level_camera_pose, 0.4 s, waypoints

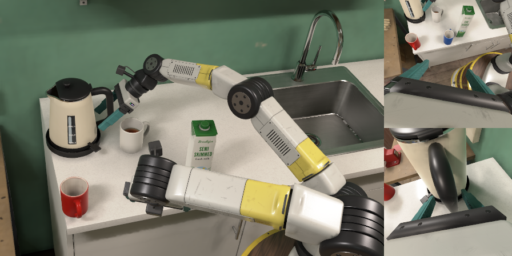R -178 1143 1354, -67 72 -19, -27 0 96, 77. L 27 892 787, 7 83 55, 99 0 -13, 110. Camera 2140, 7 65 76, 99 -11 0
R456786588433572481473500596077 L507723447507583555599500487110

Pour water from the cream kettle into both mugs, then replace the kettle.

R454788588433572481473500596077
